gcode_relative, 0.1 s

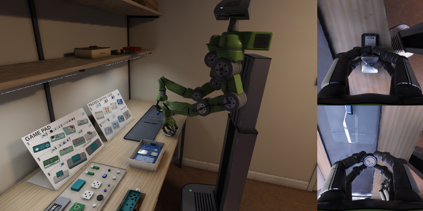R 443 -328 114, 0 0 -100, -100 9 0, 16, tips 19 -15 145, 18 16 145, -18 17 145, -18 -17 145. L 350 -115 25, -14 -31 -94, -91 42 0, 5, tips 18 13 142, 18 -8 141, -18 -28 146, -18 27 146. Base. Camera 328 1186 730, 9 -93 -35, -99 -11 3

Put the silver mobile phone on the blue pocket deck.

T1 G91 G1 X0.0 Y0.0 Z0.0 A0.0 B0.0 C0.0 S14.8
T2 G91 G1 X3.3 Y9.2 Z12.5 A0.1 B0.1 C-1.7 S5.3
